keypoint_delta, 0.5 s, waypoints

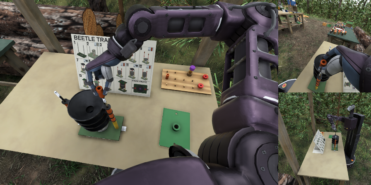R -110 298 199, -8 87 -49, -99 -1 15, 10, tips 13 26 104, 21 47 106, 5 50 105, -8 35 47, -18 35 43. Base. Camera 630, 0 84 55, 100 0 0

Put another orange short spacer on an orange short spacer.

R501516498487502504506502502t501512496i498494498m499494497r500499500l500500500 B500500500
